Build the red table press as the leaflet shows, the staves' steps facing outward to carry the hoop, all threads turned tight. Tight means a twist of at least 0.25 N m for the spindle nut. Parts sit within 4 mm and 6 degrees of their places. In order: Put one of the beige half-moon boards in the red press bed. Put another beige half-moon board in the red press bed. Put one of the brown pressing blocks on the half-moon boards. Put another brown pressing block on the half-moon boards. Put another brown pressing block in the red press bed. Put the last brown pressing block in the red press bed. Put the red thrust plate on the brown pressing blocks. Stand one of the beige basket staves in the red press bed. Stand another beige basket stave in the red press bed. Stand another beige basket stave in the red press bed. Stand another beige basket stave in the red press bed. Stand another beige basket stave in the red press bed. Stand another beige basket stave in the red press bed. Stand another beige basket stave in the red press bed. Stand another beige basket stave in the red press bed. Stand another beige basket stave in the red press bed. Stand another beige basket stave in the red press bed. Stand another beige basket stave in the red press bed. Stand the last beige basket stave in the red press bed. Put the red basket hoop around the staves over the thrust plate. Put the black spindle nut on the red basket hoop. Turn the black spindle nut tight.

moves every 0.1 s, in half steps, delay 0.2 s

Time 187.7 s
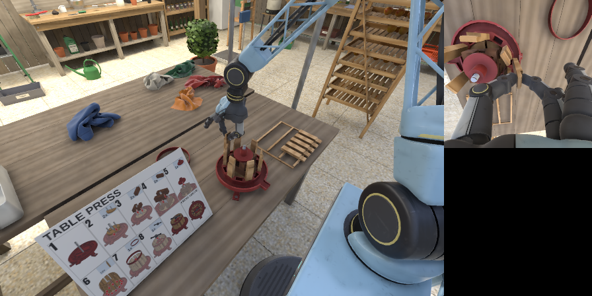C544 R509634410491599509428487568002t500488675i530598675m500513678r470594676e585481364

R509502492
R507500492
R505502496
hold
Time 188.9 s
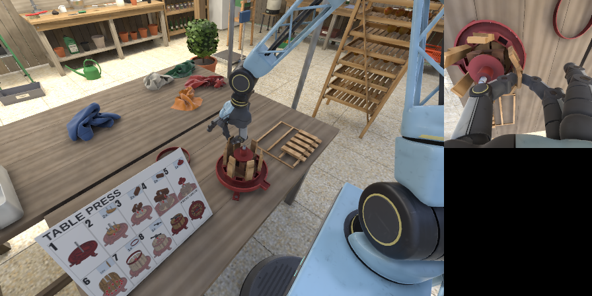C544 R512637408490599510429486569002t500488675i530598675m500513678r470594676e584481363

hold
hold
R500506500498500499500
R500514500497498498500
R500518500495498497500
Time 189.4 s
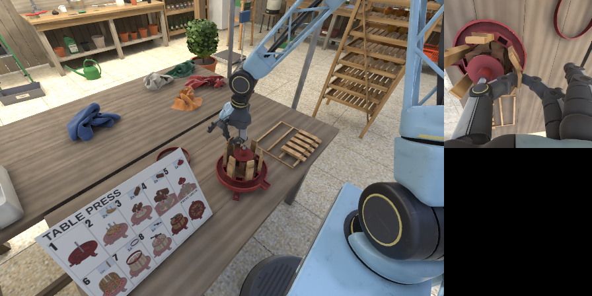C544 R512638408491599509429487569002t500487675i530598675m500513678r470594676e583482364

R500516500496498495500
R500512500
R500508500497500496500
R503504499
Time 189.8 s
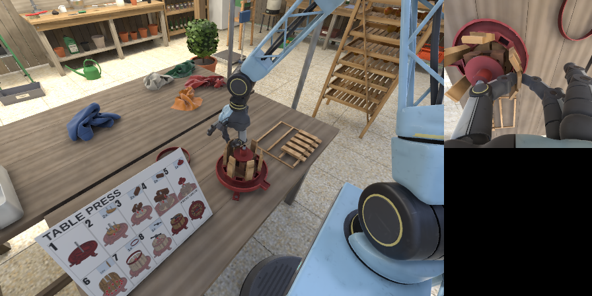C544 R512642408492599507428490568002t500487675i530598675m500513678r470594676e582484367

R503504499498500499500
hold
hold
Rt500513494m500478489
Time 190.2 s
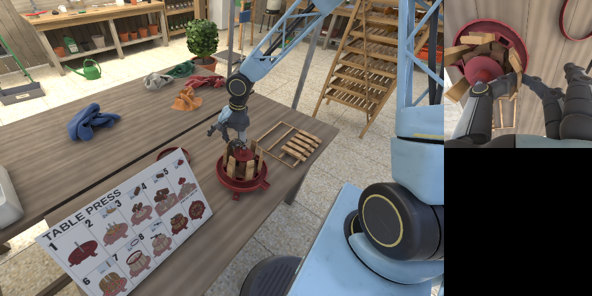C544 R512642408493600506428490568002t500487675i530598675m500513678r470594676e582484368

R501502498t500499500m500499500
Rm500501500
hold
Rt500499500
R500500500i500502499m500500499r500502499
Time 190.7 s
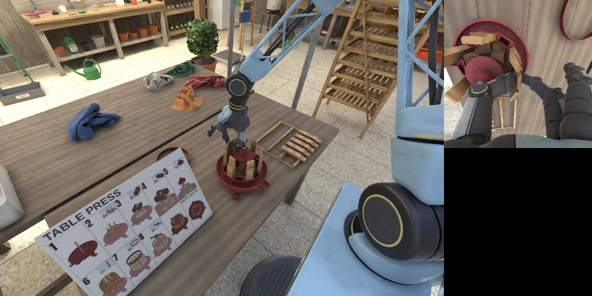C544 R512642408493600506428491568006t500486676i530598675m500515678r470594676e582485368

R500494500t500494500i500503498m500504500r500504498
R500484500t500492500i500514491m500506500r500514493
R500470500t500494500i500516490m500505500r500522488
R500462500t500497500i500516489m500501500r500520488e520488481
R500474500i500513490r500515489
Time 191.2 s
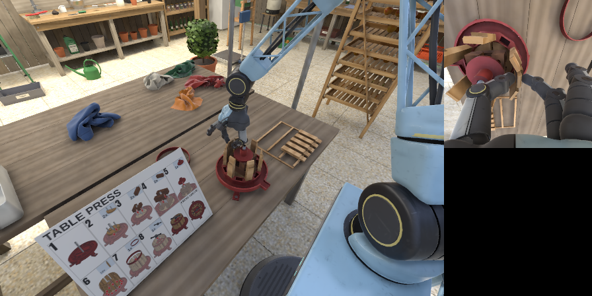C544 R512640408493600506428491568016t500480676i530606670m500519678r470603672e583483366

Ri500509492r500508493
Ri500506495r500505495
Rr500503497
Ri500502499
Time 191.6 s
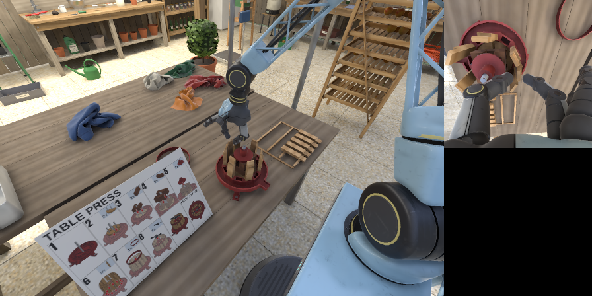C544 R512635408493600506428491568018t500478676i530622659m500519678r470622659e585482364

R501498503500502500500t500498500m500502500
R510492510500508500500t500494500m500506500
R527482522498514499500t500491500m500509500
R557476537496512495500
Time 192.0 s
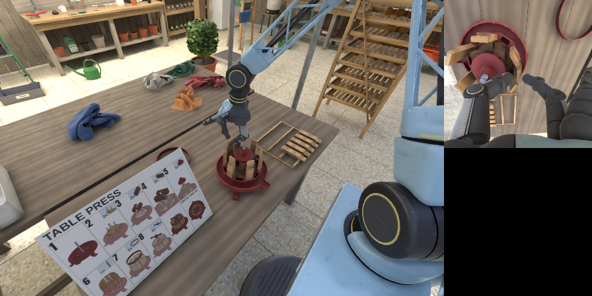C544 R512635408493600506429491569019t500477676i530625657m500520678r470624657e586482364

R585476548493508492500
R611490544492518493500e555498496
R623508535495532497500e552496493
R625530522498552499500e535496490
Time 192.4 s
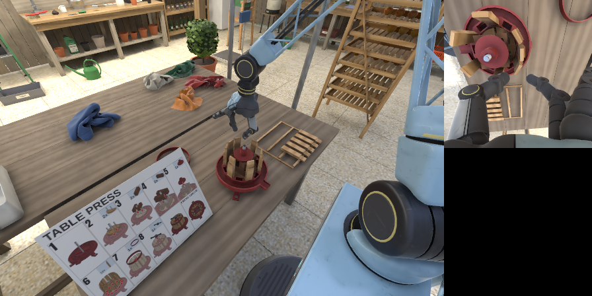C544 R526630417498600503435496576035t500470676i530625657m500528678r470624657e595481362

R620542515501572498500e518496492
R617554508501588498500
R614560505501598498500
R614562505501600498500
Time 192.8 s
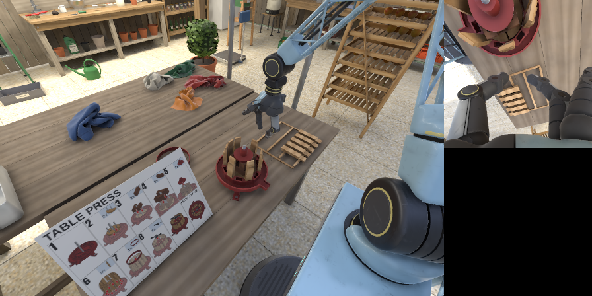C544 R554637422499600502475498597036t500469676i530625657m500529678r470624657e600480361

R612560508504600497500
R611562507504596497500e496522532
R603566510504588497500
R580572508502568497500
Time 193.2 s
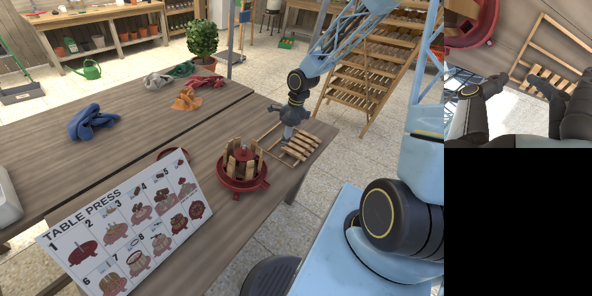C544 R579651423501600502548498588036t500469676i530625657m500529678r470624657e600484367

R553570507502546497500
R526554503502522497500
R507536499
R498518499
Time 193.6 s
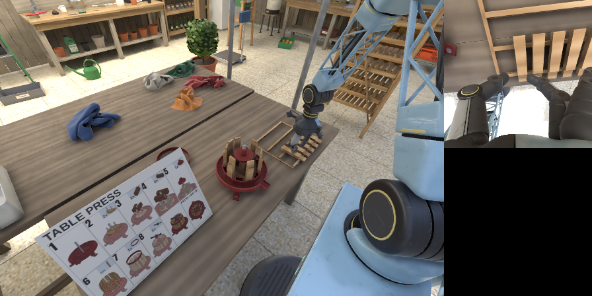C544 R595666425503600502582496557036t500469676i530625657m500529678r470624657e599492377

R496508500
hold
hold
R500500500
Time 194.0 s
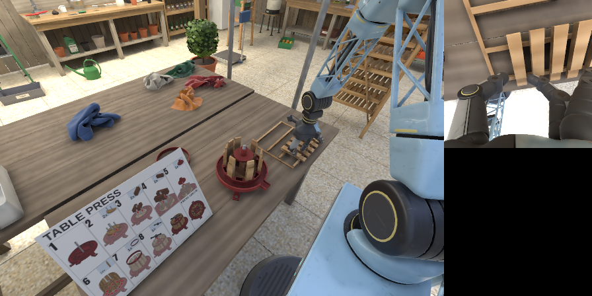C544 R595670425504600502582496557036t500469676i530625657m500529678r470624657e598494379

hold
R500502500
R501514498
R501524498
R500522500
